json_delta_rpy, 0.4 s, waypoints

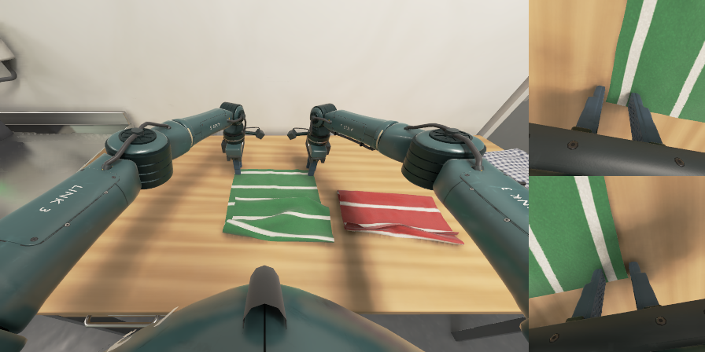R 627 -170 836, 0 1 -100, 100 -3 0, 31. L 632 97 837, -1 0 -100, -100 2 1, 31. Base. Head 0 43. Camera 112 0 1282, 73 0 -68, 0 -100 0

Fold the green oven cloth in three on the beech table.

{"right": {"position": {"x": 0.0, "y": -0.3, "z": -4.9}}, "left": {"position": {"x": 0.0, "y": 0.2, "z": -5.1}}, "base": {"forward": 0.0, "left": 0.2, "turn_left": 0.0}}
